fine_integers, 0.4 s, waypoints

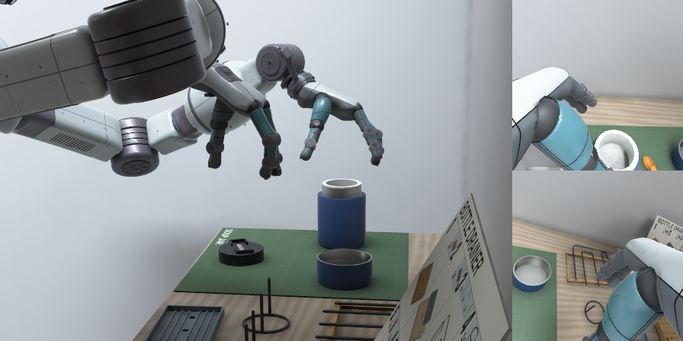R 589 -151 229, 0 0 -100, 67 -74 0, 103, tips 21 -2 154, 30 121 155, 6 120 154. L 826 121 180, -9 -57 -82, -99 9 4, 119, tips 22 14 152, 30 -129 154, 6 -130 155. Base. Camera 419 -1517 505, 14 97 -21, 99 -15 -2
58920,-15060,22877,29266,11297,-24,10273,2147,-219,15405,3012,12145,15549,581,12043,15447,82571,12063,18039,17753,-19164,5153,11900,2163,1378,15165,2955,-12937,15353,580,-13016,15479,0,0,0

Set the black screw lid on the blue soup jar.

60212,-653,15680,31171,3692,-32,10819,2140,-690,15350,3018,12239,15409,579,12201,15448,83296,14704,15069,14612,-17269,7567,11878,2170,1358,15242,2946,-12962,15403,584,-12965,15474,-5,-7,-1
